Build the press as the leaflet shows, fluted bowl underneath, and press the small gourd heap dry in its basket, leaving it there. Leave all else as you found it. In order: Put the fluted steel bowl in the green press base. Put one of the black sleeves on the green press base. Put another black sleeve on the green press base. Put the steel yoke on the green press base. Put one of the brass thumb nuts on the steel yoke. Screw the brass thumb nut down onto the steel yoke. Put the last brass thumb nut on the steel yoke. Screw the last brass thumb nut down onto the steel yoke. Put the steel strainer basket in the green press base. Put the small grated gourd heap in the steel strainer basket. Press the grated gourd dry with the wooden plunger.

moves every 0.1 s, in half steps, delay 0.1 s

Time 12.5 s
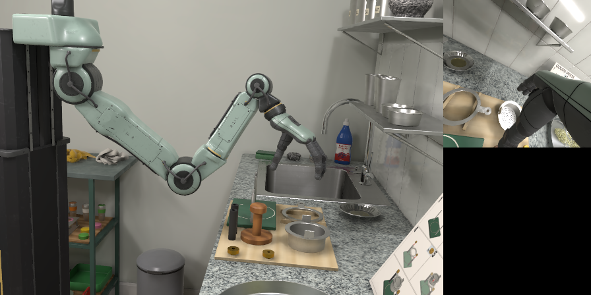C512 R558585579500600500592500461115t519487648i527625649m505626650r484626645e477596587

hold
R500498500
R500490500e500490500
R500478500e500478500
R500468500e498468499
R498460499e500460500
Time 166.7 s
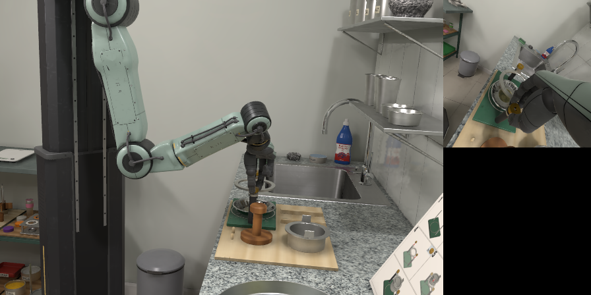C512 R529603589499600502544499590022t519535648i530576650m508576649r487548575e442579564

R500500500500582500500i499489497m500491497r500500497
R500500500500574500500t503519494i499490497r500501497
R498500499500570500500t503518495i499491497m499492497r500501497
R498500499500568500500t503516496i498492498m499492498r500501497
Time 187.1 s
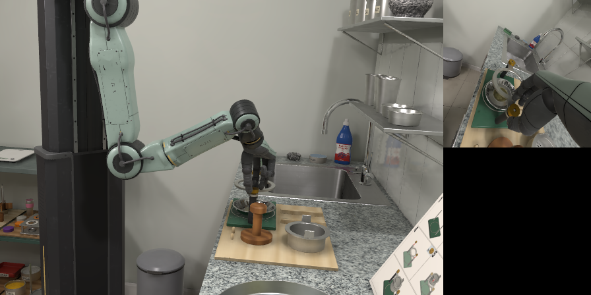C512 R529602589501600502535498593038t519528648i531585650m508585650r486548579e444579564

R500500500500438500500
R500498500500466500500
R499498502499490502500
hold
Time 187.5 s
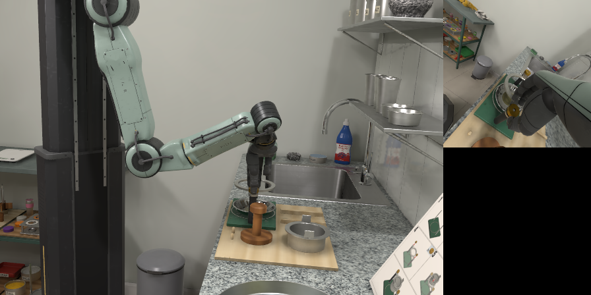C512 R529602589500600502507498600038t519528648i531585650m508585650r486548579e452577563

R500500500500500500500
hold
hold
R500502500t500501500i500497500m500498500
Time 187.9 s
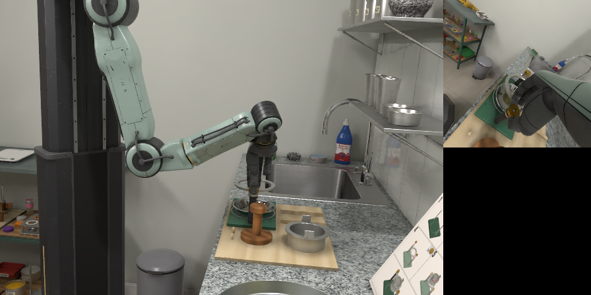C512 R529602589500600502507498600038t519528648i531585650m508585650r486548579e453577563

Rt500504500i500495500m500495500
R498502499i500495500
Rt500504500i500494500m500495500
R500502500t500503500m500496500
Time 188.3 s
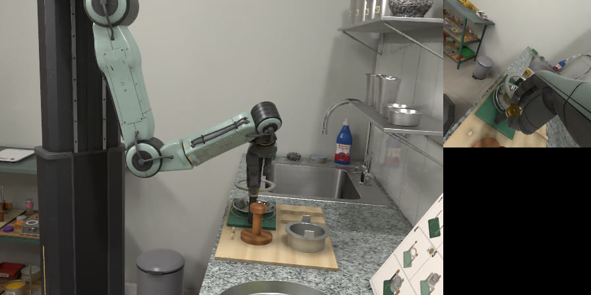C512 R529602589500600502507498600029t520531648i531579650m508580650r486548579e452577563

R500502500500504500500t500499500i499499500m501500500
R500502500499528502500t500506499i499498499m500498499r500500499
R500502500499554502500t501515496i499494498m500494497r500500497
R497500501500572500500t502523493i499489496m499490495r500500496
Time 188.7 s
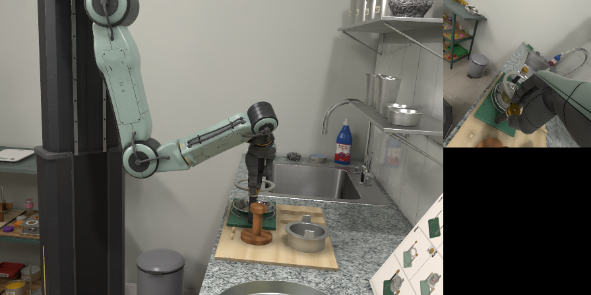C512 R529603589499600502528498596024t519533648i531577650m508577649r486548578e447579564

R497500501500582500500t503523493i498489497m500490496
R499500502500582500500t504523493i498488496m500490496r500500497
R499498502500576500500i498488497m500490497r500500497
R500498500500572500500t504522494r500501497
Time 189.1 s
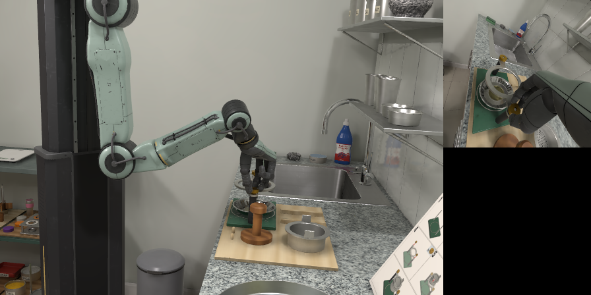C512 R529603589499600502577499563022t518535648i531576649m508576649r486548574e430580565

R498498499500568500500t505521494i498490497r500501497
R497498501500566500500t504519495m499492497r500501497
R497500501500564500500t504515496i499492498m499493498r500501497
R498500499500562500500t503512497i499493498m500494498r500501497
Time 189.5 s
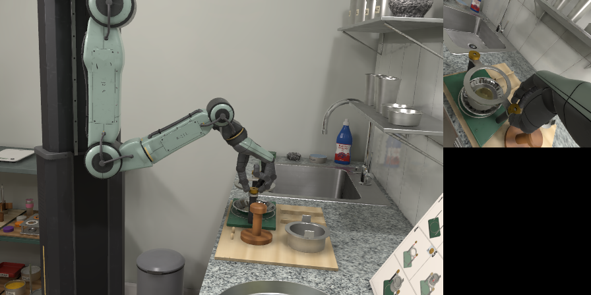C512 R529603589500600503599500512022t519535648i531577650m507576649r486550570e422580564

R498500499499562502500t503511497i499494498m500495498r500501498
R499500502499562502500t502509498r500501498
R499500502499564502500m500496498r500501499
R499500502499568502500i499493498m500495498
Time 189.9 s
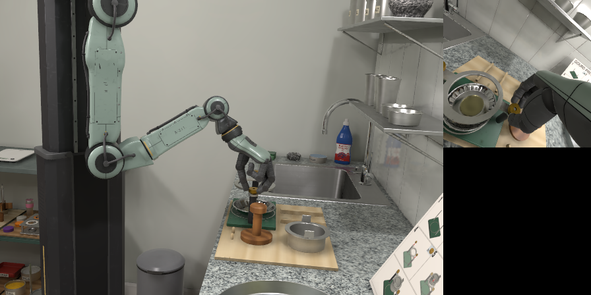C512 R529603589500600503595500470023t520534648i531577650m508576649r486551567e425580564

R497500501499572502500t501511497r500501500
R497500501499574502500t502512497i499492498
R499500502500570504500
R500498500500558504500t501513497m500494498
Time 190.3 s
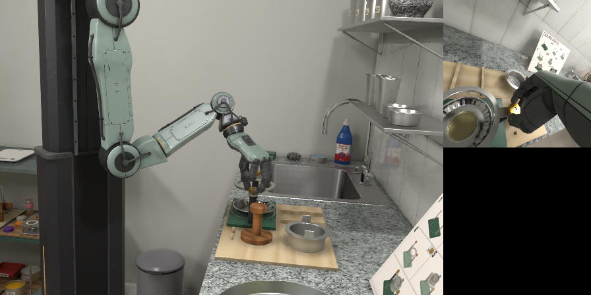C512 R529603589501600502565501424023t520535648i531577650m508577649r486552567e436580569

R498498499499534502500
hold
Rt502512497
hold
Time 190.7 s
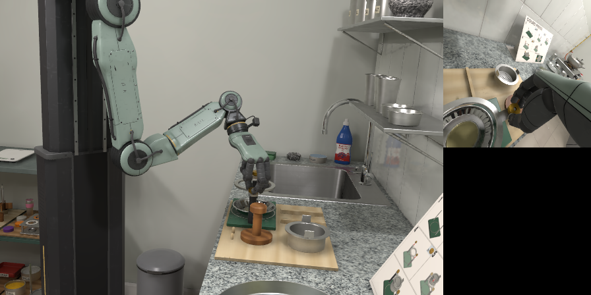C512 R529603589501600502553501415023t520535648i531577650m508576649r486552567e440579572

Rt501508498i499495499m500496499
R500496500t500502500i500498500m500499500
R498494499500494500500t499500500i500501500m500501500
R498494499500470500500t500499500
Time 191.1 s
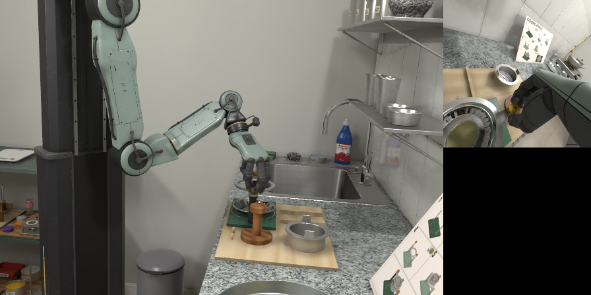C512 R529602589500600502554501416025t520533649i532578650m508577650r486552567e440579572

R500496500500446500500i500501499m500501499
R498498499501432498500t500499500m500501500
R498500499501426498500t500497500i500503500m500504500
R500502500501426498500t500495500i499507500m500506500r500498504
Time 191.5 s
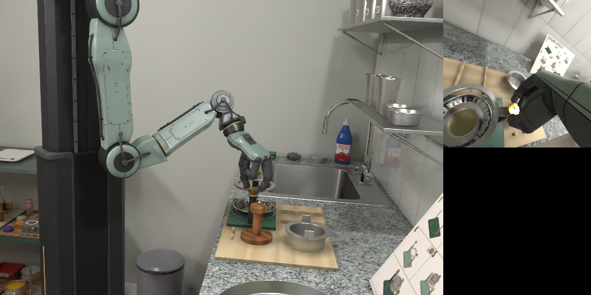C512 R528602589499600502587501451028t520532649i532580650m508579649r486552567e430580566

R502500501502430496500m500505500r500499506
R500500500502434496500i499503500r500499506
R500500500501436498500m500501501r500499507
R500500500501438498500t500499500
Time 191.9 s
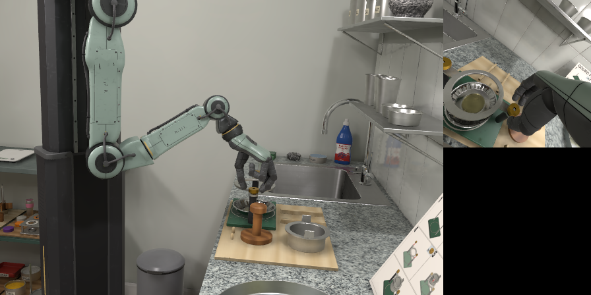C512 R529602589499600502600501501037t520528648i531585650m508584649r486550575e423580564

R501500498502438496500r500498505
R501500498501438498500
R502500501501436498500
R502500501501434498500
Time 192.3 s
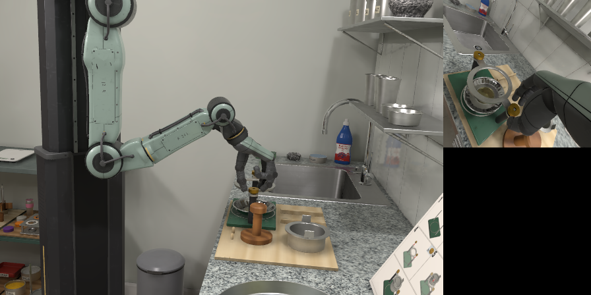C512 R529602589500600502588499547038t520528648i531585650m508584650r486548579e426580565

R500500500500432500500
R501500498500426500500
R503500499500418500500
R502500501500416500500
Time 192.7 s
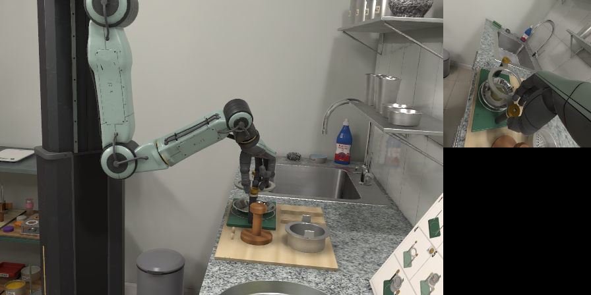C512 R529602589501600502541498591038t520528648i531585650m508584650r486548579e440580564

R500500500500424500500
R500500500500442500500
R500500500499470502500
R499498502499490502500
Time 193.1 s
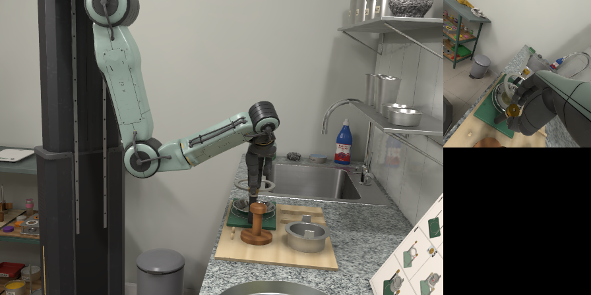C512 R529602589500600502508498600038t520528648i531585650m508584650r486548579e452577563

hold
R498500499
Rt500502500i500498500m500497500
R500502500t500505500i500496500m500495500
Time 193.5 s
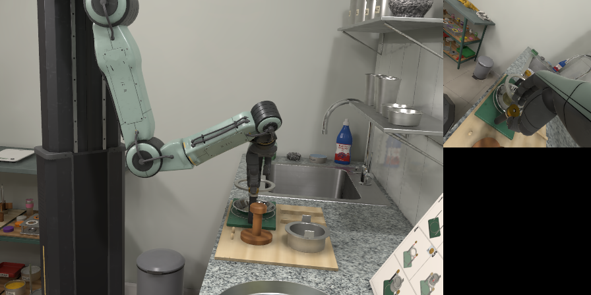C512 R529602589500600502507498600037t520528648i531584650m508584650r486548579e452577563

R500502500i500496500m500495500
R500502500t500504500i500496500m500494500
R500502500t500499500i500496500m500496500
R500502500t500499500i500498500m500499500
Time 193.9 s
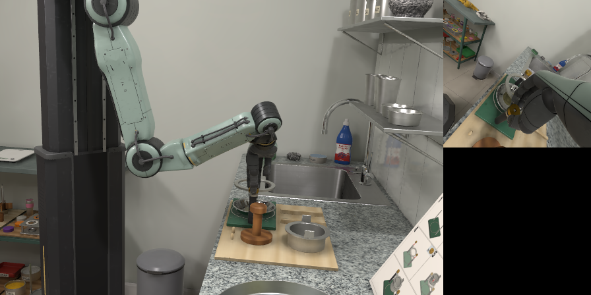C512 R529602589500600502507498600028t520532649i531579650m508577650r486548579e452577563

R500502500500508500500t501509498i500497499m500496498r500500499
R500502500500532500500t501516496i499495498m500493497r500500496
R500500500500558500500t501512498i499497499m500495498
R497500501499576502500t501513497i499497499m500495498r500500496
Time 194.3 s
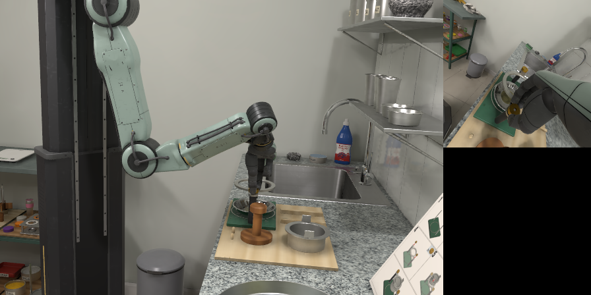C512 R529603589500600502530498595024t520534648i530577649m508576649r486548576e446579564

R497500501499584502500t501515496i499495499m499493497r500500497
R497500501500582500500t502517495i499494498m499492496r500500497
R499500502500576500500t503518495i499493498m499490496r500501497
R500500500500572500500t503519494i499492498r500501497
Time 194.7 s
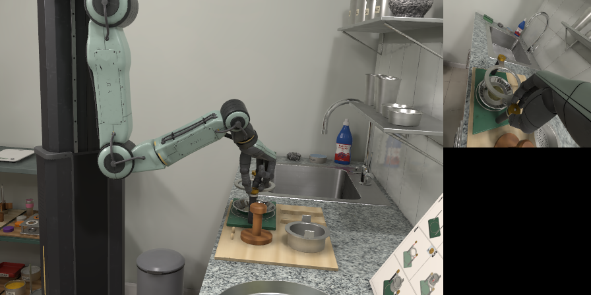C512 R529603589499600502579500561023t518535648i530577649m507577649r486548573e430580565

R500500500500568500500t504520494m500489496r500501497
R498500499500564500500t504518495m500490497r500501497
R498500499500562500500t504515496i499494498m500491497r500501497
R500500500500562500500r500501498
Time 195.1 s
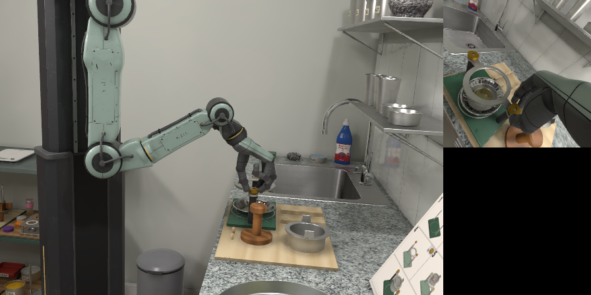C512 R529603589500600502599500516023t517535648i531577649m508578650r486550569e422580564

R498500499500564500500t506516496i499493498m500490496r500502499
R498500499499564502500
R500500500499566502500t507512497i499495499m500492497
R500502500499570502500t507513496i498494498m499491496
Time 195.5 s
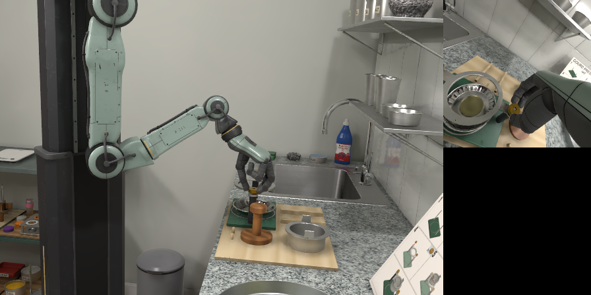C512 R529603589500600503595500468022t516536648i531577649m508578650r486552568e425580564

R498502499499574502500t508514496m499490496
R498502499499574502500t508513497
R499502502501570503500t509515496i498492498
R501502503500556504500t509516496i498491498
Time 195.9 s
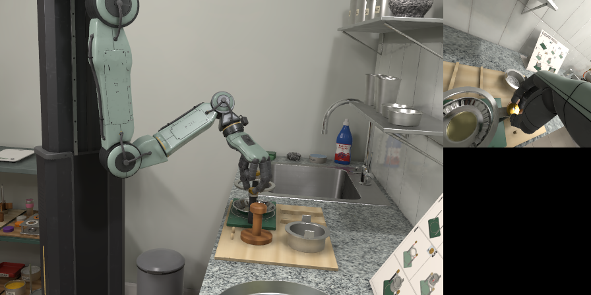C512 R528602589501600503560501420020t516537647i531578649m508575649r486552568e436580569

R503502504498530504500t510516496
Rt508510498i499493498m500495498
Rt507503500i499496499m500497499r500499501
Rt501496501i500501500m501500500r500499502
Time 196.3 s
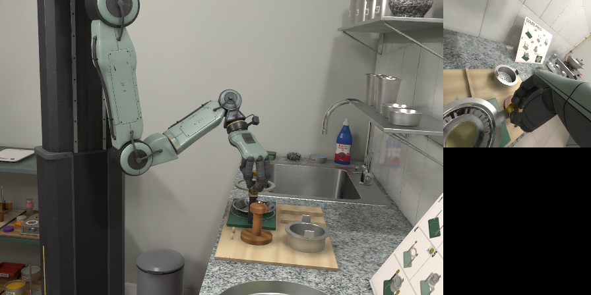C512 R528601589501600502553501415013t521543646i530576649m508574649r486552568e440579572

R501510503m501502500r500499503
Rt498490502i500506501m500506501r500498505
Rt499485503i500509501m500510501r500499506
Rt499482503i501509501m500511501r500499507
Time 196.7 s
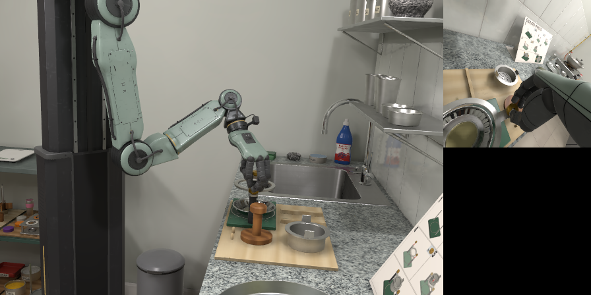C512 R529601589501600502553501415019t520542646i530581650m508580649r486549573e440579572

Rt499479503r500499506
Rt499478503m500504500r500499504
Rt500489501i500501500
Rt500499500r500500501
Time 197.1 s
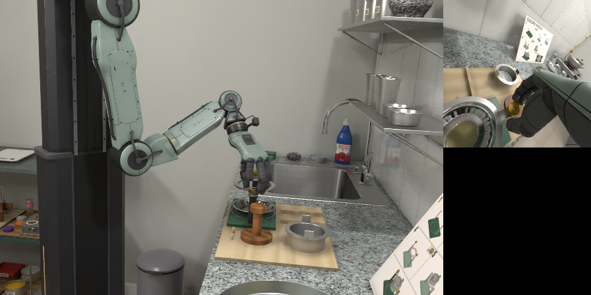C512 R528603589500600502553501415047t519521649i531587650m508588650r486548579e440579572

R503494499500496500500t500503500
R508478497500486500500t500504500
R522468496502482501500
R550472494
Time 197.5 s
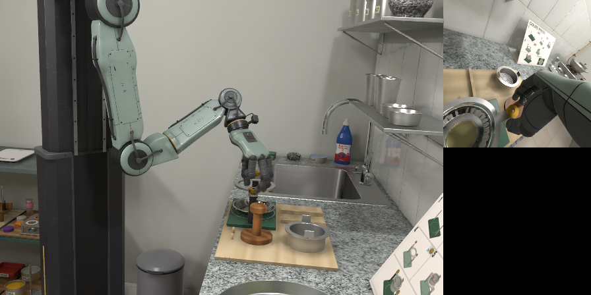C512 R531599589500600502560502420044t519524649i531587650m508588650r486549580e442579572

R577482485500502500500
R592492472498516499500
R596498461498528499500
R592500450498534499500
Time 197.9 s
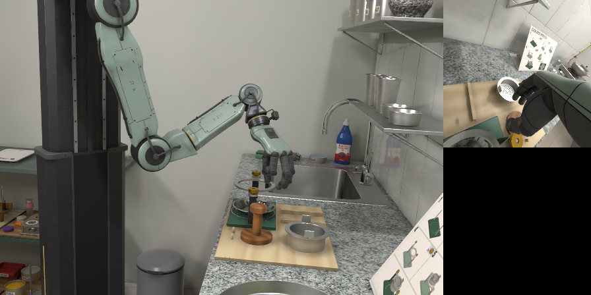C512 R549596583499600502551502414044t519525649i531587650m508588650r486549580e458575577

R587500443498536499500
R579500441499538497500
R568506445499538497500
R553514448498538499500
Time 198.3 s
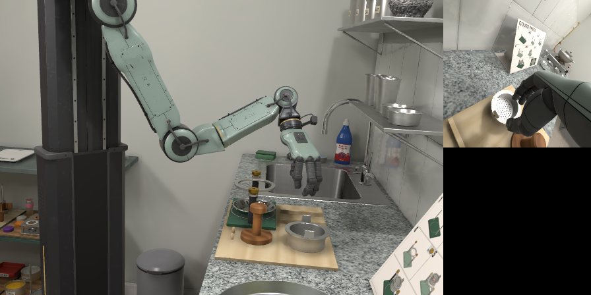C512 R567597571500600502526502403044t519525649i531587650m508588650r486549580e476567578

R532526454496538498500
R506540461496536498500
R487548469498534499500
R476546477500528500500
